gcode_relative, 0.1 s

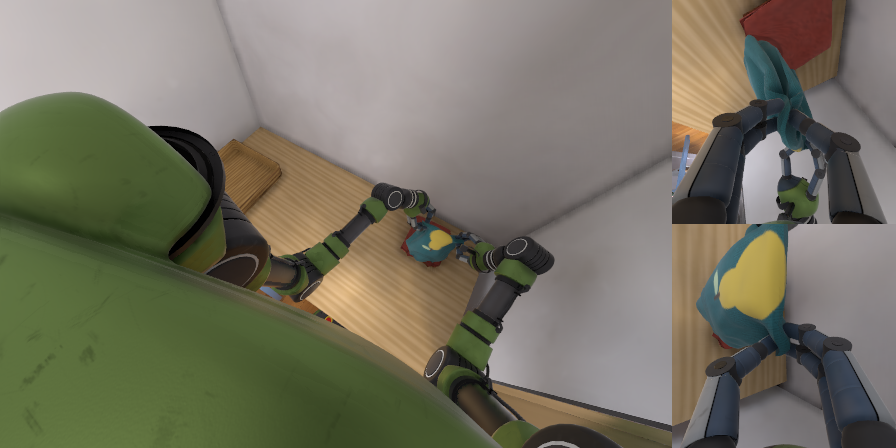R 580 -160 276, 59 46 -66, 73 5 68, 0, tips 0 -12 144, 12 6 147, -12 3 146. L 574 -28 276, 11 -52 -85, 85 -39 35, 2, tips 0 11 144, 12 -8 146, -12 -8 146. Base. Camera 87 34 1008, 38 25 -89, 55 -84 0

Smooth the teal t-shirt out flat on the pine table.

T2 G91 G1 X0.0 Y0.0 Z0.0 A0.0 B0.0 C0.0 S0.0
